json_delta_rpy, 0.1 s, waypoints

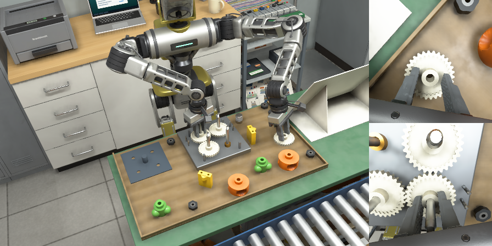R 423 -39 68, 0 0 -100, 36 -93 0, 25. L 518 277 34, 20 14 -97, 59 -81 0, 37. Base. Camera 1457 -288 1065, -74 14 -66, 26 96 -9

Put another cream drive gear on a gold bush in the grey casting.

{"right": {"position": {"x": 0.2, "y": 0.0, "z": -0.1}, "rotation": {"roll": 0.0, "pitch": -0.3, "yaw": 0.1}, "grip": 0.33}, "left": {"position": {"x": -0.1, "y": -0.1, "z": 0.3}, "rotation": {"roll": 0.4, "pitch": -0.3, "yaw": 0.0}, "grip": 0.12}, "base": {"forward": -0.3, "left": 0.1, "turn_left": 0.0}}
